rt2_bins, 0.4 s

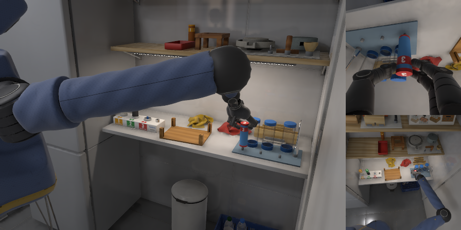R 1031 -300 145, 66 13 -74, -20 98 0, 30, tips 0 -26 175, 15 28 177, -15 25 177. Base. Camera -46 -1044 652, 60 72 -34, 77 -64 0

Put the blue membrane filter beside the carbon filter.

0 128 128 138 128 128 126 229 128 133 124 128 123 126 128 123 125 128 128 128
